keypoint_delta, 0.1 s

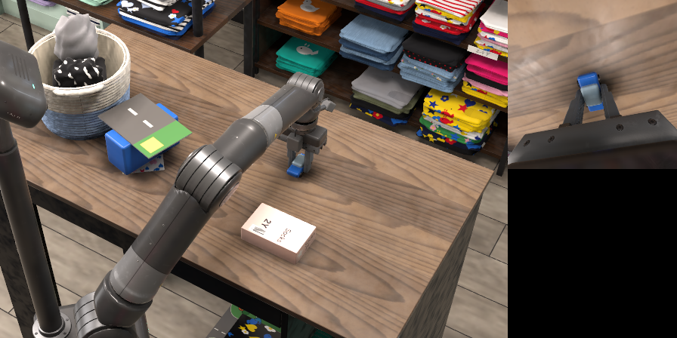R 122 1413 1465, -1 100 -1, 86 0 -51, 31. Camera 1430, 1 70 72, 100 -1 0

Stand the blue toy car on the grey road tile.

R500497500526501485474501515
